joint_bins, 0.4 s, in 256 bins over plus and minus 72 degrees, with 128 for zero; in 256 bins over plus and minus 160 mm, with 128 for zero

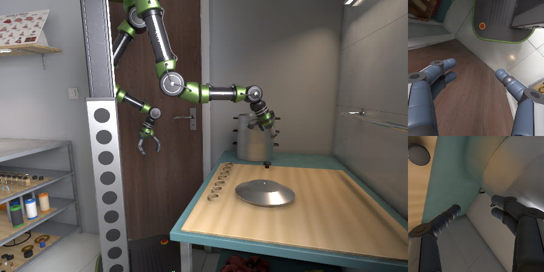R joints 10 7 83 -2 -57 -85, 630 -239 981, 56 52 -64, -13 82 55, 50, tips 0 -34 146, 12 33 147, -12 33 147. L joints -2 -40 100 1 -92 2, 108 219 831, 15 0 -99, -99 0 -15, 64, tips 0 41 145, 12 -40 146, -12 -40 146. Torso joints 834. Base. Camera -36 -1168 1163, 33 93 -18, 94 -34 -1

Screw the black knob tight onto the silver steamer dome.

125 134 118 119 138 86 102 128 128 128 128 128 128 128 128 128 128 128 128 128 128 128 130 128 128 128 128 128 128 128 128 128 128 128 128 128
